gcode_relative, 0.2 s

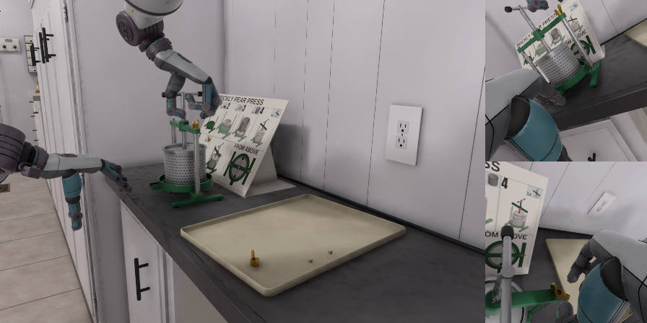R 634 -16 228, -1 1 -100, 83 -55 -1, 19, tips 24 30 134, 25 85 136, 9 54 93. L 405 0 36, 34 16 -93, -84 -39 -38, 119, tips 21 14 152, 30 -130 154, 6 -130 154. Camera 315 -884 338, 46 86 -23, 88 -47 0

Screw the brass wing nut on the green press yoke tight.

T1 G91 G1 X4.3 Y1.8 Z-2.8 A-0.5 B-0.2 C-4.8 S12.7
T1 M100 (thumb) 0.4 0.9 0.0
T1 M100 (index) 0.7 -1.2 0.0
T2 G91 G1 X0.1 Y0.1 Z0.0
